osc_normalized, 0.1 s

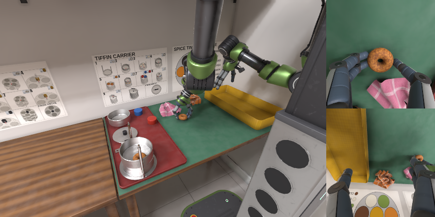R 417 -203 233, 18 0 -98, -17 99 -3, 126, tips 0 -75 146, 12 74 147, -12 74 147. L 492 35 24, 0 0 -100, 17 98 0, 52, tips 0 35 145, 12 -35 147, -12 -34 146. Base. Camera -228 466 570, 80 -33 -50, -40 -92 -4

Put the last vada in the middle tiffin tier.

[0.000, 0.000, 0.000, 0.000, 0.000, 0.000, -1.00, 0.000, 0.000, 0.000, 0.000, 0.000, 0.000, 0.000, 0.000, 0.000, -0.058, 0.075, 0.067, 0.000, 0.001, 0.041, 0.40, 0.000, 0.000, 0.000, 0.000, 0.000, 0.000, 0.000, 0.000, 0.000, 0.000, 0.000, 0.000]
